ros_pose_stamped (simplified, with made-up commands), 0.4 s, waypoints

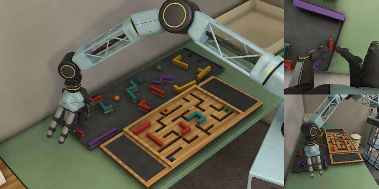R 918 78 62, 2 9 -100, 17 98 9, 20, tips 0 -23 176, 30 119 162, 0 21 179, -30 124 157. Base. Camera -21 1083 1231, 42 -67 -61, -88 -48 -7
pose: {position: {x: 0.9183, y: 0.0785, z: 0.0618}, orientation: {x: 0.086, y: 0.995, z: 0.043, w: 0.004}}
gripper: {position: 0.0203}
thumb: {thumb_x: 0.0000, thumb_y: -0.0229, thumb_z: 0.1762}
index: {index_x: 0.0303, index_y: 0.1193, index_z: 0.1618}
middle: {middle_x: 0.0000, middle_y: 0.0207, middle_z: 0.1786}
ring: {ring_x: -0.0303, ring_y: 0.1244, ring_z: 0.1572}
base: {forward: 0.0000, left: 0.0000, turn_left: 0.000}

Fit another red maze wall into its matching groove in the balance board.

pose: {position: {x: 0.9188, y: 0.0783, z: 0.0591}, orientation: {x: 0.086, y: 0.995, z: 0.043, w: 0.004}}
gripper: {position: 0.0205}
thumb: {thumb_x: 0.0000, thumb_y: -0.0223, thumb_z: 0.1760}
index: {index_x: 0.0303, index_y: 0.1244, index_z: 0.1577}
middle: {middle_x: 0.0000, middle_y: 0.0204, middle_z: 0.1785}
ring: {ring_x: -0.0303, ring_y: 0.1243, ring_z: 0.1573}
base: {forward: 0.0001, left: 0.0000, turn_left: 0.000}
